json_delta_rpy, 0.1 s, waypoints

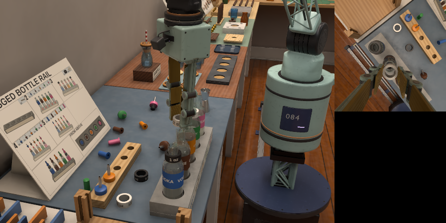R 868 -364 234, 0 -1 -100, -71 -71 0, 38. Base. Camera 1703 -175 665, -87 -23 -44, -26 97 0

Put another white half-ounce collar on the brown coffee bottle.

{"arm": {"position": {"x": -0.3, "y": 1.0, "z": -3.0}, "rotation": {"roll": 0.5, "pitch": 0.2, "yaw": 0.0}, "grip": 0.16}, "base": {"forward": 0.2, "left": 0.1, "turn_left": 0.0}}
